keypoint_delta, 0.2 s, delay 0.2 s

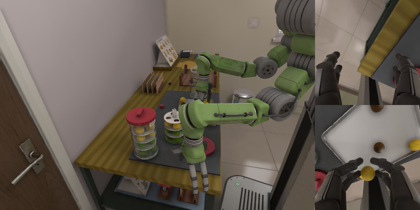R 225 527 908, 0 100 -2, 66 1 75, 15, tips 18 -17 145, 18 14 144, -18 25 147, -18 -24 146. L 84 544 438, 0 100 0, -20 -1 98, 126, tips 18 74 147, 18 -74 147, -18 -74 147, -18 74 147. Base. Camera 632, -4 50 87, 100 8 0

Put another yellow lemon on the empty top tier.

R410457486499500500504501481t500501500i500500500m500491498r500509497 L498501500501500500501500500 B500500500
